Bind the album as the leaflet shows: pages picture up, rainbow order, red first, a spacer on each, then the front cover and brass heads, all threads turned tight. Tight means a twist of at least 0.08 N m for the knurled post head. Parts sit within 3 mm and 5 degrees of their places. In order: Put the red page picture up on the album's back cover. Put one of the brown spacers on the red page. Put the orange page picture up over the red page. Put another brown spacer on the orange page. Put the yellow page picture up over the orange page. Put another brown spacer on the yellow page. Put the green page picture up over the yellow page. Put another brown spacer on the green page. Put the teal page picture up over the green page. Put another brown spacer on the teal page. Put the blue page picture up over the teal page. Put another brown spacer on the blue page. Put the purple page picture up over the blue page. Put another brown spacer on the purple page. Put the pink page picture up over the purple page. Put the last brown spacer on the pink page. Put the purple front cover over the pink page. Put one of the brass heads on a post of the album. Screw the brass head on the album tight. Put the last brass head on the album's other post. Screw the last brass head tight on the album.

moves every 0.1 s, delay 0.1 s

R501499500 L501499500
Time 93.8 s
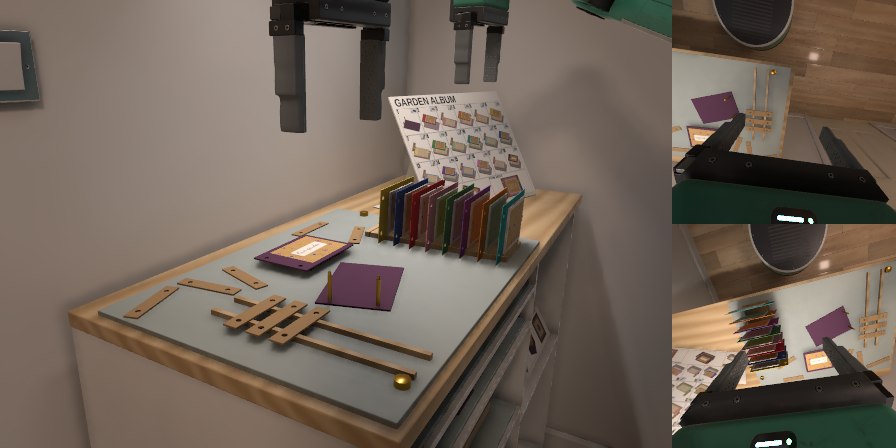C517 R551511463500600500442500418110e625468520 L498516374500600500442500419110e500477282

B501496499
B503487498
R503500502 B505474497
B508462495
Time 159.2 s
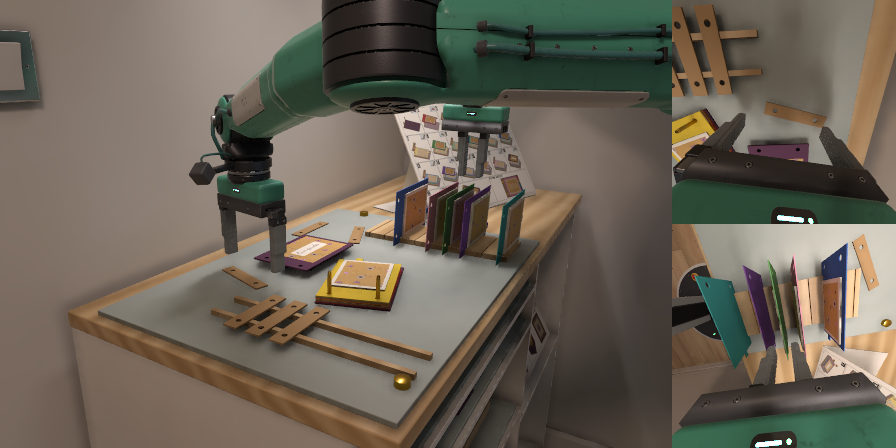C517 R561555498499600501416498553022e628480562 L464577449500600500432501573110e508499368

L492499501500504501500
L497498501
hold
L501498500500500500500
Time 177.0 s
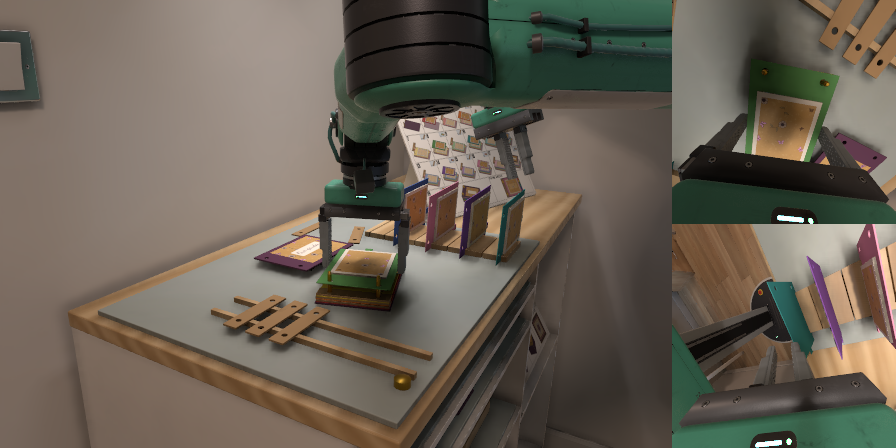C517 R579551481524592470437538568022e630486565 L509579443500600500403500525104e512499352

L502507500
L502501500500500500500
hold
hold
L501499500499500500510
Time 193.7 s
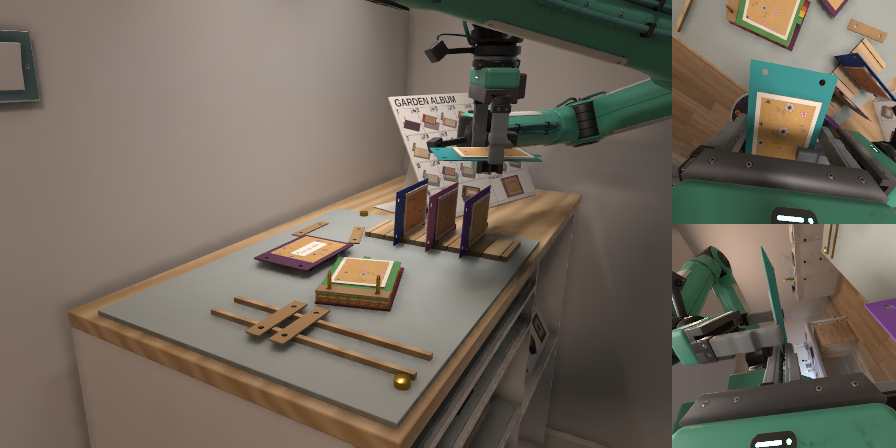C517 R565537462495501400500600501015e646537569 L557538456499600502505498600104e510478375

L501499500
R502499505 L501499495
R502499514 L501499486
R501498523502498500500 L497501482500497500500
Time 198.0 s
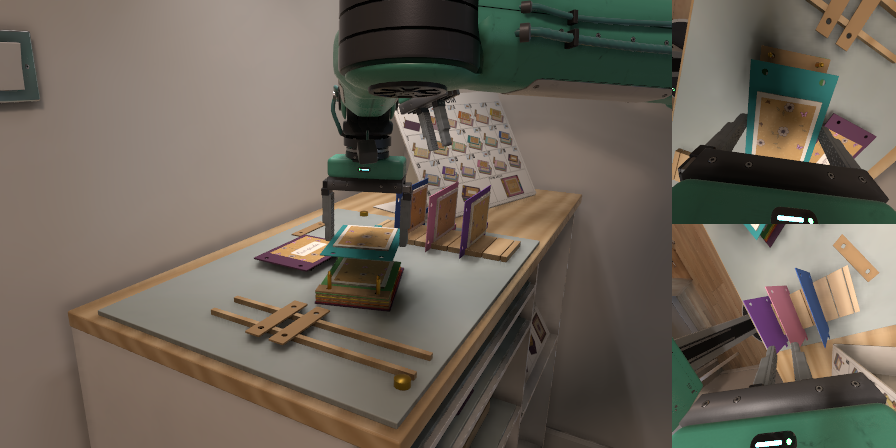C517 R547542503523592470437538568022e621489559 L510569446500600500403500525104e512496355

L499509493e500501500
L501510499e499501502
Re499499499 L502511501e498503504
L502513500
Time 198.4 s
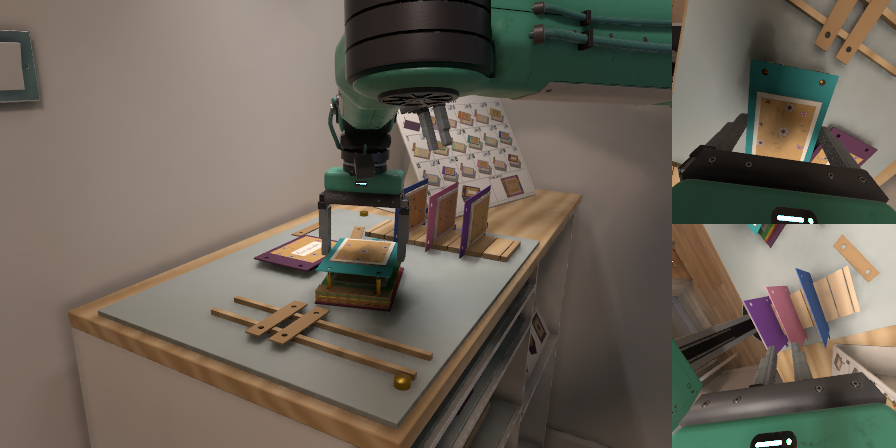C517 R547542503523593470437538568022e621489559 L509574443499600499403500526104e512497352

L501513500
L501513500
L501506500
hold
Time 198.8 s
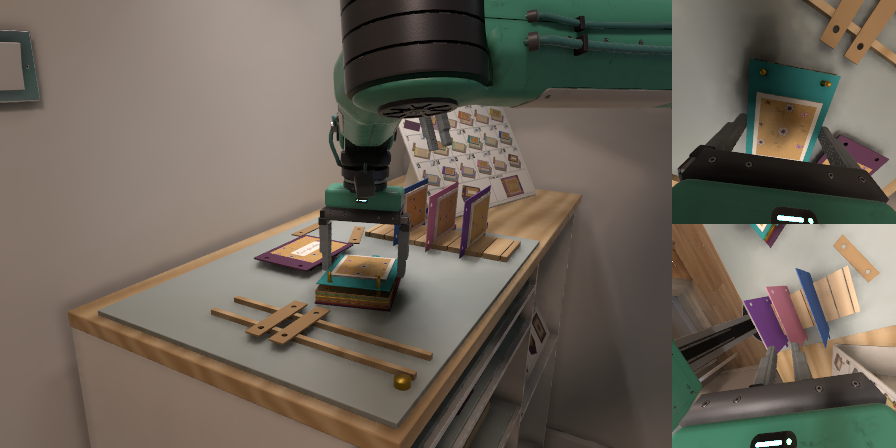C517 R547542503523593470437538568022e621488559 L509580443500600499403500526105e512499353

hold
L501499500499500500510
hold
hold
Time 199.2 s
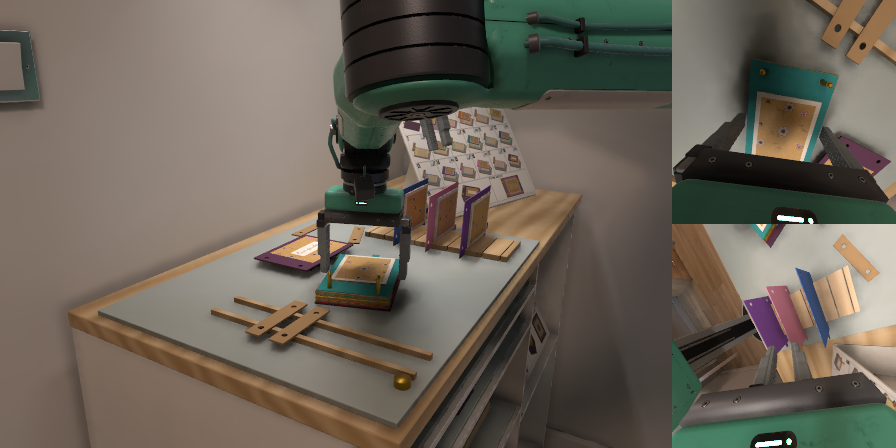C517 R547542503523593470437538568022e621488559 L509580443500600499403500525110e512499353

hold
L502497500
R500502502502499502500 L501490500
R498505505505496504500 L500482499500498500500
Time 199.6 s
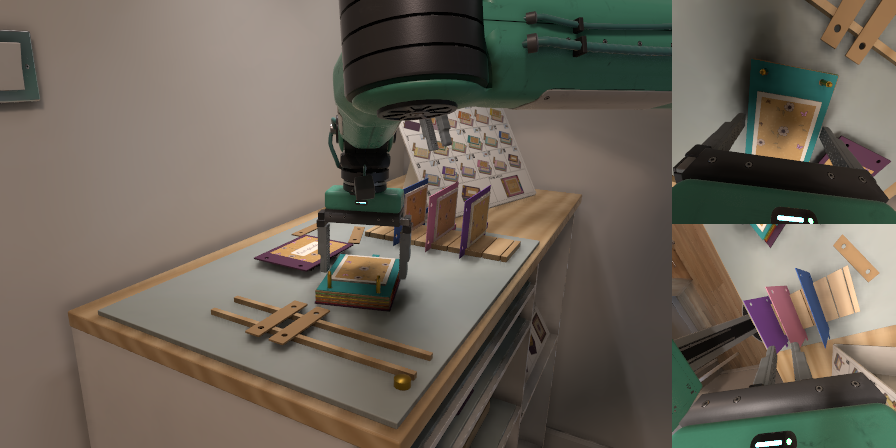C517 R547542503523593471437537568022e621488559 L509580443500600499403500525110e512499353

R497509507507493507500 L497477495500492500500
R495513509509492510500 L492476490500487500500
R493515511510491512500 L489476488500483500500
R493515511511490511500 L489478487500482500500e505493489
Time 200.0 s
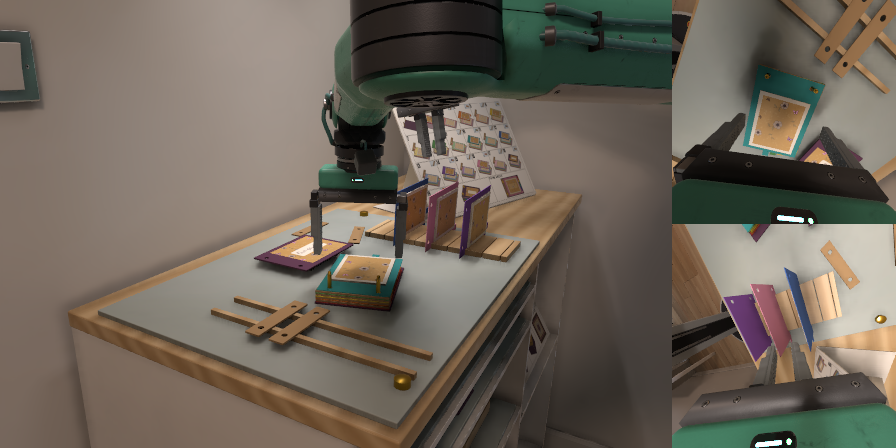C517 R545547506514598484427521564022e621487559 L506570440500600499401500511110e513497350

R494514510510491510500 L488480486500482501500e506492487
R495512508508493510500 L487484484500482501500
R497508506506495507500 L486488483500482500500
R498504504504497504500 L485491482500482500500
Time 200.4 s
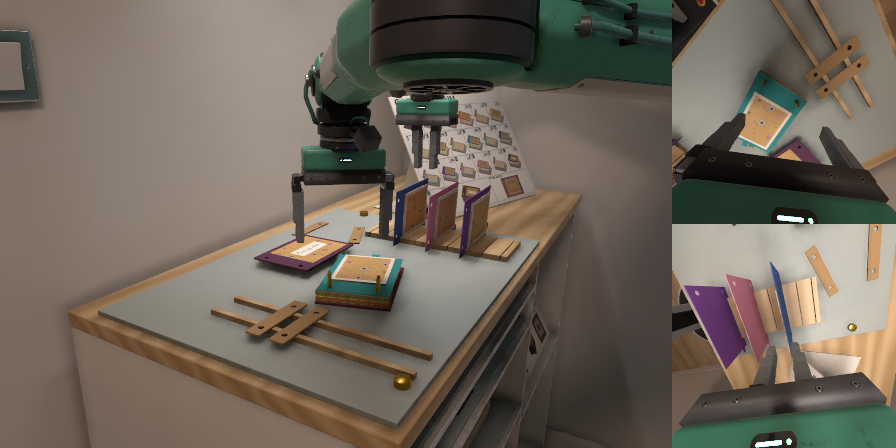C517 R542554510501600498417501556022e622486559 L500563433500600500401500483110e516494343

R499502502502498502500 L483495480500482500500
L482497480500482500500
R502499500 L482500480499482500500
L483502481499482501500
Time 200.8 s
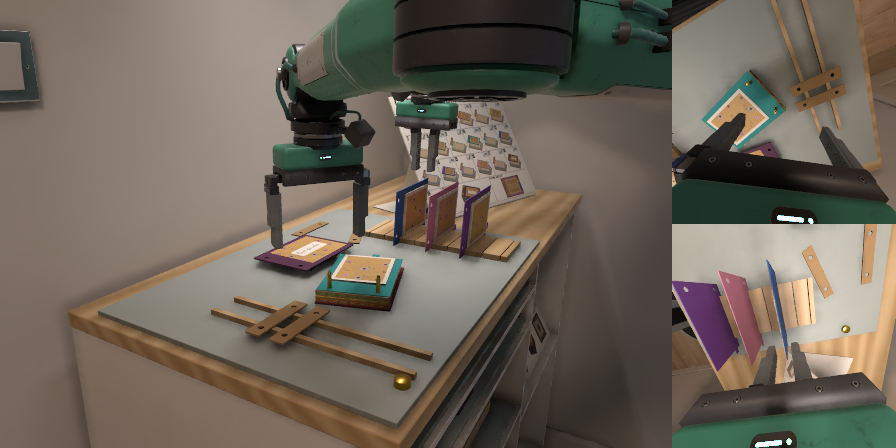C517 R541555511498600501416498554022e622486559 L491561425500600500410500457110e519495337

L484506481500482501500
L486510483500482501500e503500495
L487514484500482500500
L488516486500482500500
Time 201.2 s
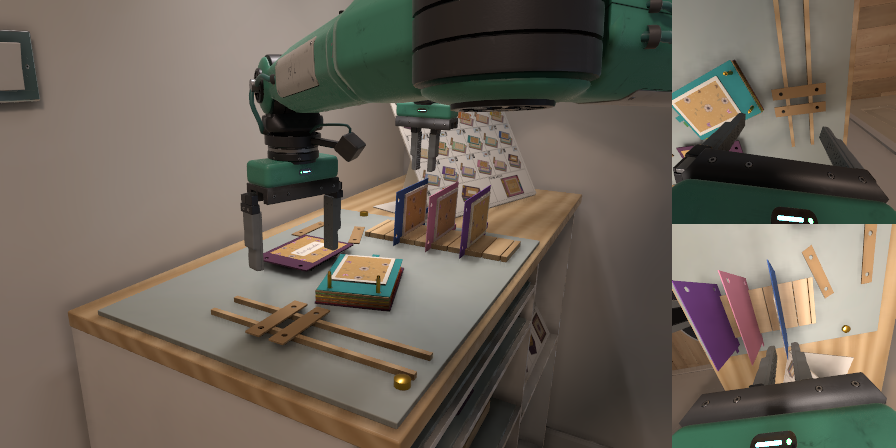C517 R541554511498600501416498554022e622486559 L484565417500600500425500434110e521496333

L490518487500484501500
L491516489500486501500
L495511492500490500500
L497506496500494500500
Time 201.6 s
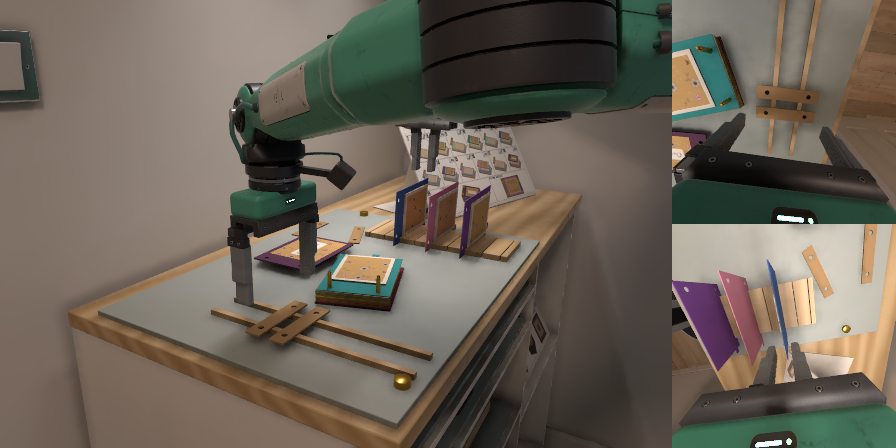C517 R541555511498600501416498554022e622486559 L479573412500600500442500418110e522498331

L499502498500497501500
hold
L502499500
hold
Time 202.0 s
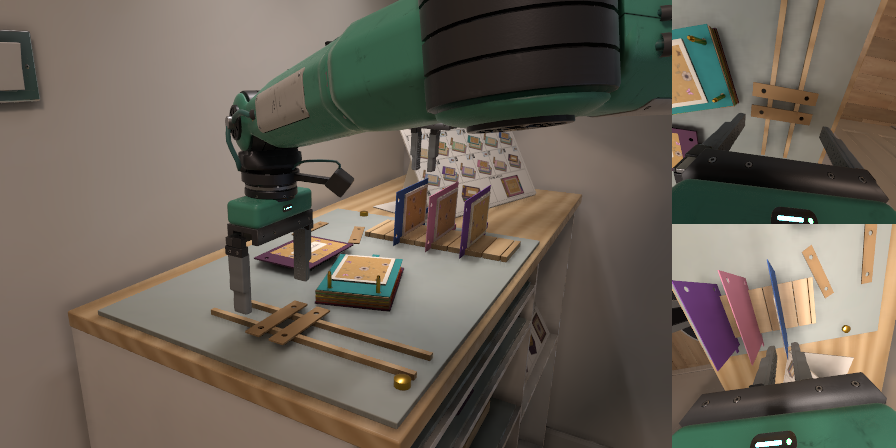C517 R541554511498600501416498554022e622486559 L478574411500600500446500416110e523499331

hold
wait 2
R501506500 L502504501500499500500
R501514500500500501500 L503511502
R501520501 L503516502
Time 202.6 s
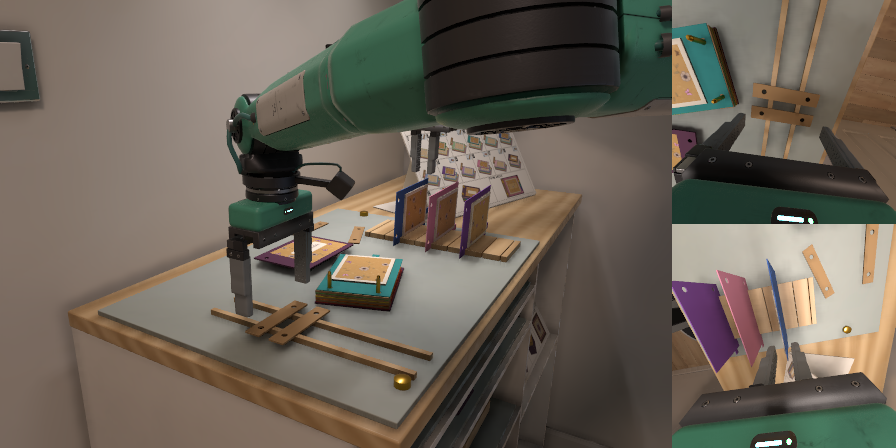C517 R541557511498600501416498554022e622487559 L478576411500600500447500415110e522499331

R501522501 L503516502
R501519500 L502513501
R502512500 L501507500500500500500
R502505500 L502503500
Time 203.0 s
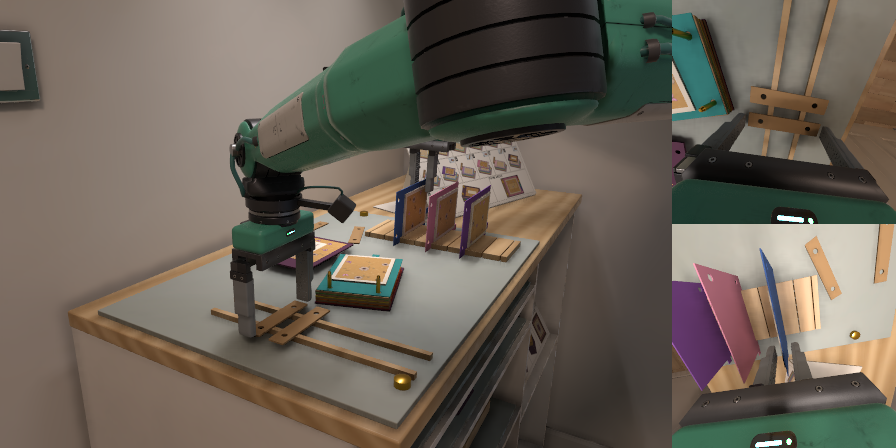C517 R541565511498600501416497554022e621491560 L479582412500600500447500415110e521501332

R502501500 L502500500
hold
hold
R501499500500499500478 L501498500500500500489
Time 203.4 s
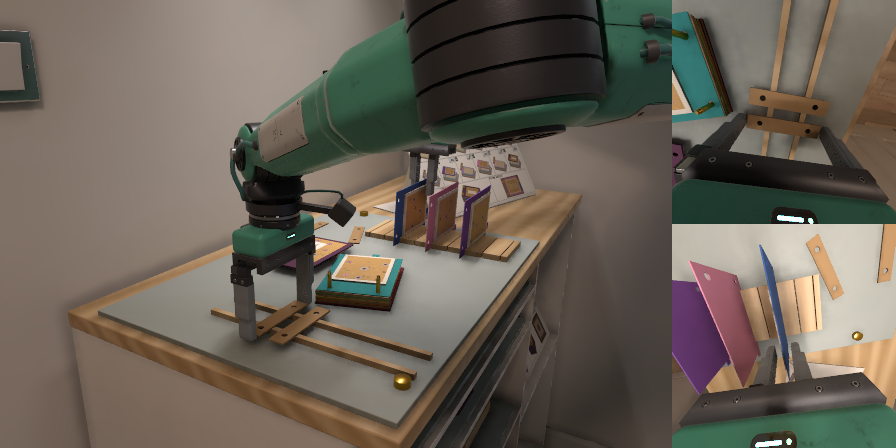C517 R541566511498600501416497554022e621492560 L479583412500600500447500415110e521501333

hold
hold
hold
R501497500 L502497500500500500493
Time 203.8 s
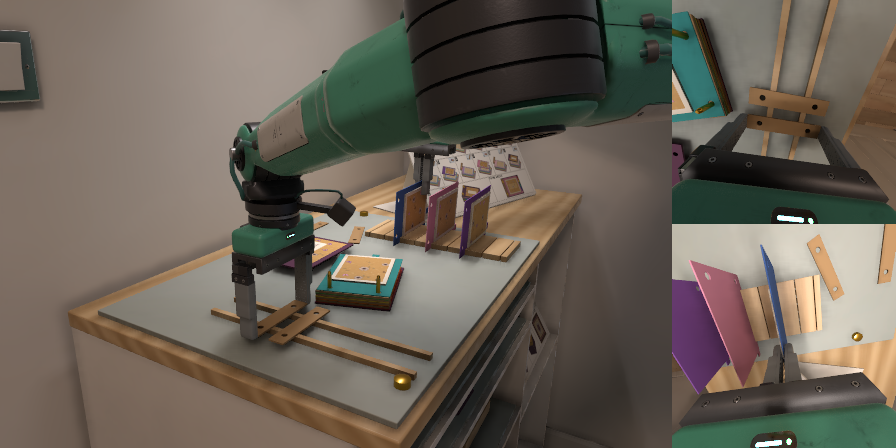C517 R541566511498600501415498553004e621492560 L479583412500600500447500415105e521501333

R501490500 L502490500500500500504
R501479500 L501481501500501500500
R502465500e503480499 L503473502500507500500
R502454500 L504468502500512500500
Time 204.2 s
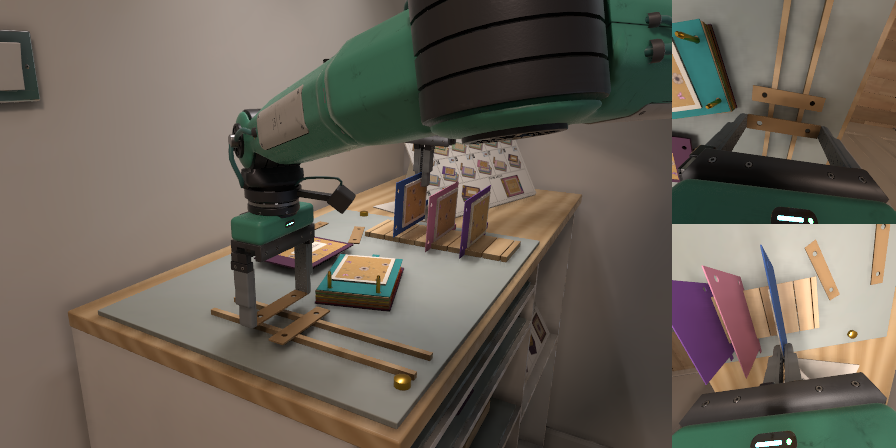C517 R541560511498600501415498553004e621490559 L479578412500600500445500417104e522500332

R502448500 L505468503500516500500
R503451499499501499500 L507471505500518500500e500491501
R505462495497504496500 L510475507500518500500
R508477490494506493500 L512479510500518500500
